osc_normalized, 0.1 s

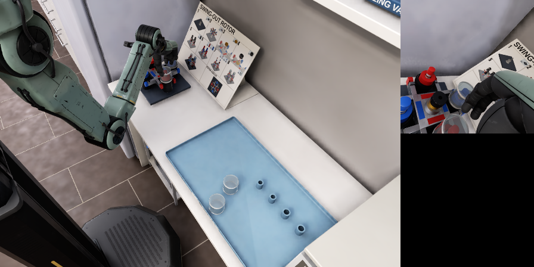R 542 319 157, 2 2 -100, 81 58 2, 60, tips 19 16 148, 31 95 150, 8 95 149, -13 51 70. Base. Camera 91 -565 949, 36 51 -79, 81 -59 -2

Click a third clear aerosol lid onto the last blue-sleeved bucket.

[-0.025, -0.147, 0.002, 0.001, -0.001, -0.071, -0.07, 0.000, 0.000, 0.000, 0.000, 0.000, 0.000, 0.000, 0.000, 0.000, 0.000, -0.006, 0.026, 0.000, 0.000, 0.000]
